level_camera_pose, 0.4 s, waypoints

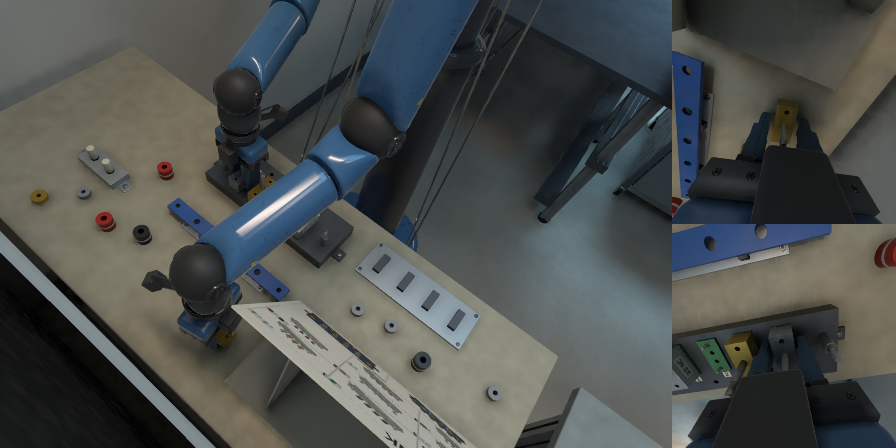R -97 737 572, 0 100 0, -78 0 63, 36. L -108 755 250, 0 100 0, -47 1 -88, 41. Base. Camera 1588, 11 84 53, 99 -13 0
R476684393500600500422500563036 L473689313500600500453501412041 B500500500

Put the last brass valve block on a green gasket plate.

L473692312500600500453500412041
